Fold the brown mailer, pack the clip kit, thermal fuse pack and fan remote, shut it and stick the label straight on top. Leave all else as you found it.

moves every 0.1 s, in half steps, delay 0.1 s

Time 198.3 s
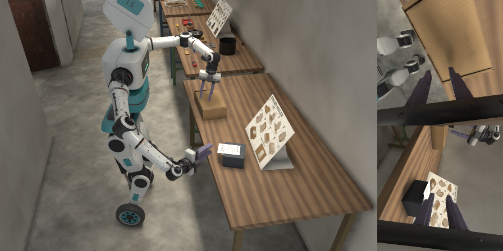C537 R521773566565511575507401508030e422723543 L518777688481597488598518491045e490709758

R526560528
R530558533502502499500
R528542534
R528522532
R530508531
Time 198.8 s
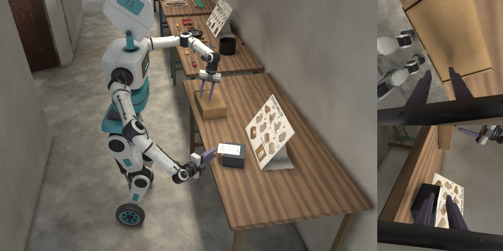C537 R529787576565510575506400507030e432732549 L518777688481597488598518491045e490709758

R530504533
R523504525
hold
R501500502
R500500500500500500470
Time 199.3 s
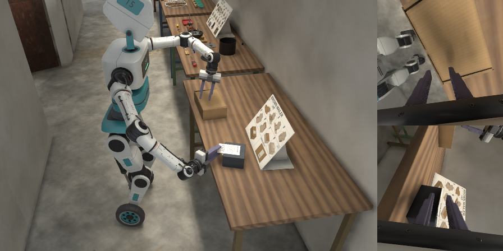C537 R533788581566510575506400507030e434733550 L518777688481597488598518491045e490709758

hold
hold
hold
hold
hold
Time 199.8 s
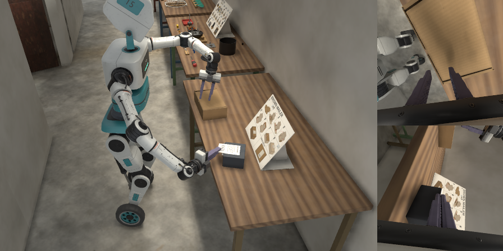C537 R533787581566510575506400507000e434733550 L518777688481597488598518491045e490709758

R500500500
R500484500
R500466500
R500456500498500501500
R499454498e488464485
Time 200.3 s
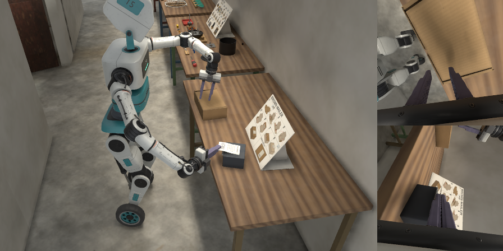C537 R533783581566510575506400507000e433731549 L518777688481597488598518491045e490709758

R499450498e486466486
R500446500
R500442500
R500444500
R500466500
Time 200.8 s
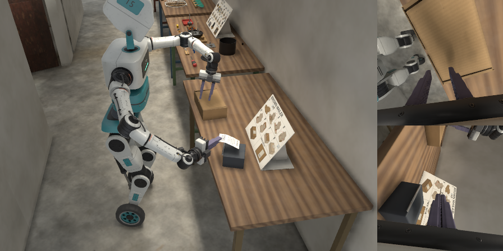C537 R533768581566510575507401508000e427722545 L518777688481597488598518491045e490708758

R500488500
hold
hold
R494498556502494506500 L516496524502526488492
R488498610503490514500 L533494545504552477484
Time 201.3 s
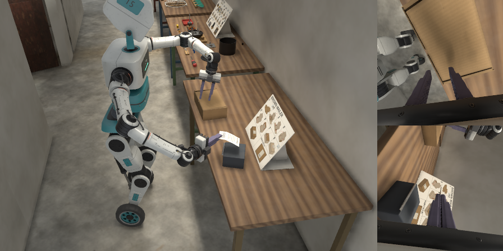C537 R533765585564511576509401507000e425720544 L520776689484598490598514483045e489708759

R485494631502488516500 L539492551504560473500
R484496629501488514500 L539492551504560473475
R486498628501488514500e524492506 L539492549505560474500
R486496628504488516500e536490509 L538492547505560474492
R484496629504488516500 L538492547504560473500
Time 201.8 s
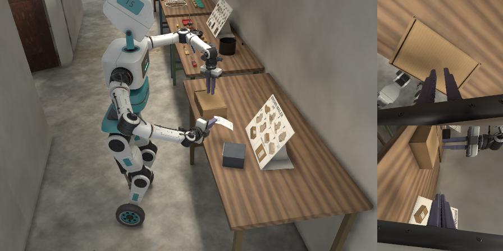C537 R529764621553518583522403506000e429718545 L530774703506600497573493432012e486705769

R483496627502488516500 L540490547504560473495
R483496627502488516500 L539488545505560474500
R486496628504488516500 L536490542505558474495
R486496628503488514500 L530492533505546479500
R483496627501488514500 L520494522503532486500
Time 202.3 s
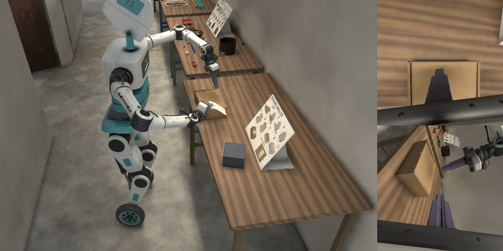C537 R524763657540522589536407507000e445718552 L540772715527596492526485405000e479705782

R485496624502488516500 L511498511502516493500
R485494626504488516500
R485496626503488514500 L500500500500500500500
R485496615501488514500
R491496570
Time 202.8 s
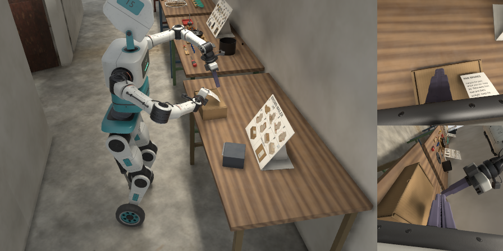C537 R520762688527525593547412509000e461719565 L541771716529595491518485403000e477706784

R496498523
L499500498
hold
R500506500 L499502498
R499528503500502500500 L497506488
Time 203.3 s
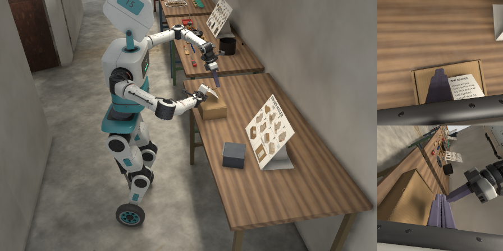C537 R519762694525525593549413510000e466718571 L541771716529595490518485403000e477706784

R497550503 L498512477
R496548501500502500500 L498514473
R498538501 L498514473e509498486
R500532500 L496514474
R500530500 L496514474
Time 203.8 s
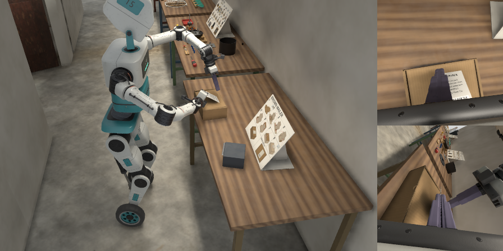C537 R519773695526525593549413510000e465727572 L541774710529595490518485403000e480706780

R500530500 L496514474
R496530500 L496514474
R493528498 L498514473
R493526498 L497516475
R496516500 L492526484
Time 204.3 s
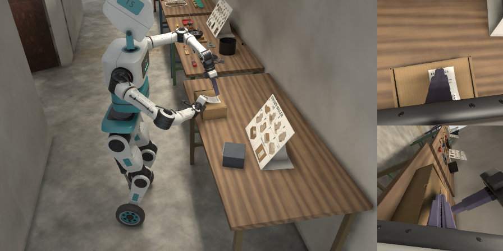C537 R518781695526525593549413510000e464733573 L540778703529595491518485403000e483707775

R497506499 L486538493
L491534499
R500500500500500500510 L498524501
R500498500500500500507 L500512500
R500498500500500500510
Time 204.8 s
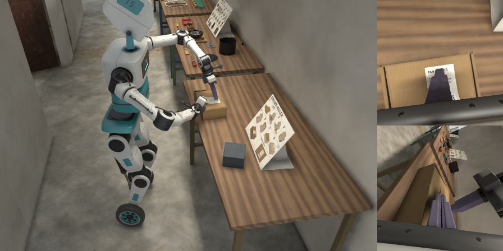C537 R517782695527525593549413510000e463735573 L538785701530595491518485403000e484711774

R500498500
R499496496
R494492479e495478483 L500508500
R488488459e486472469
R489484451e476474462
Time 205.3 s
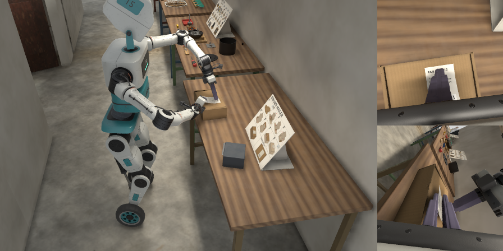C537 R516780692527525593549413510010e463733572 L538785701530595490518485403000e484711774

R487484449500500500510e475474463 L500506500
R484476442e469468459 L500496500
R481462435500498500510e462456453 L494486500
R479450431 L465486494
R479446431500500500510 L439496487
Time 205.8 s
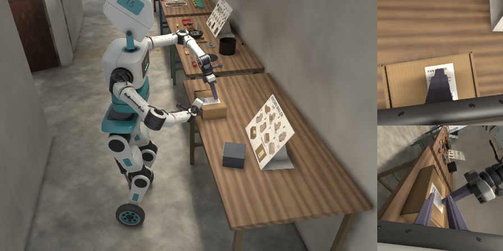C537 R511771673527525593549413510030e452721557 L535784701529595490518485403000e483710774

R483450440 L455512490
R487458456 L484522498
R493476477 L498516501
R498492494
L500494500
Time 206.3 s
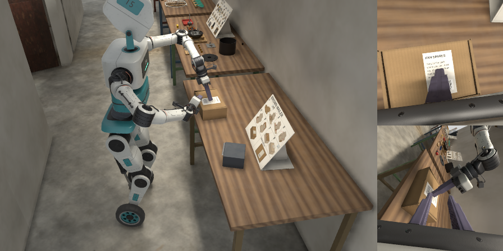C537 R508762663527526593549413510040e444713551 L529786699530595490518485403000e483711775

R503500501 L494484500
L465486492
L439498487
L456512492
L484522498e502500499
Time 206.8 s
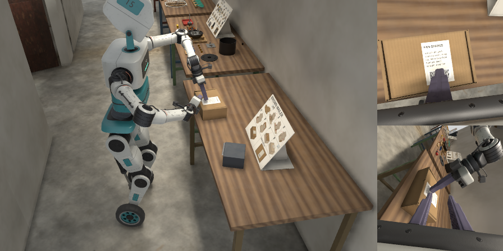C537 R508762663527525593549413510040e444713551 L520784698530595491518485403000e482710776

L497518499
hold
hold
hold
hold
L493482498
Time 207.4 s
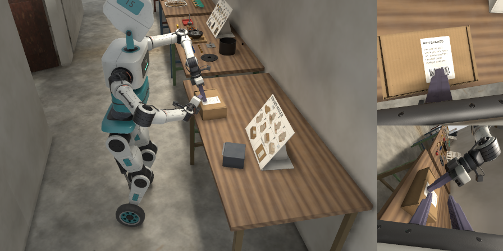C537 R508762663527525593549413510040e444713551 L520786697530595491518485403000e483710776

L490458502498500501510
L499450530497500503500
L509460561495502509520
L514462574493502509500
L515464576495502509510
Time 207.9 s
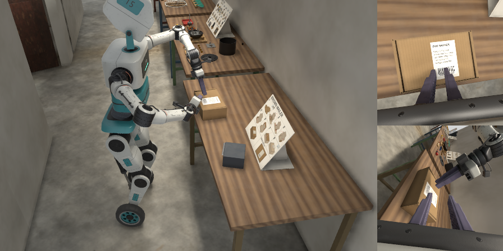C537 R508762663527525593549413510040e444713551 L519776706526596488518483403020e478706783

L514464574494502507500
L514464574495500509510
L515464576495500509500
L513466570497502508500
L508480542498500505500
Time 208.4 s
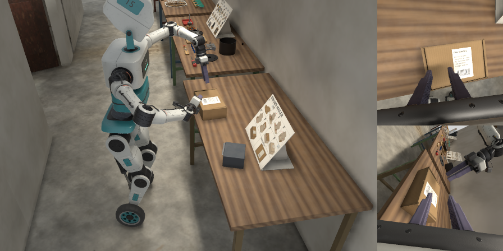C537 R508762663527525593549413510040e444713551 L523766727519596481518478404040e465705797

L503494512
L500500500
hold
hold
hold
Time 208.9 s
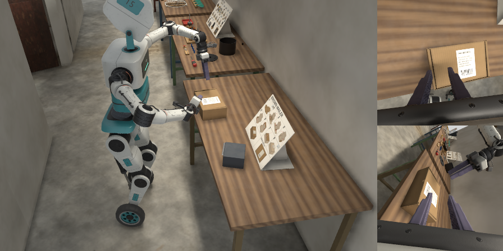C537 R508762663527525593549413510040e444713551 L524764730517597481519478404040e462705799

hold
hold
hold
hold
hold
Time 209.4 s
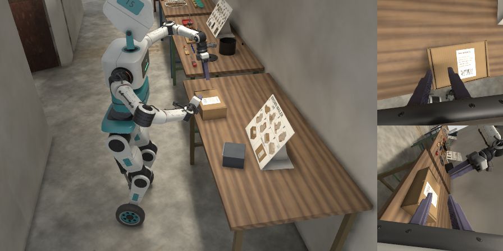C537 R508762663527525593549413510040e444713551 L524764730517597481519478404040e463705799

done
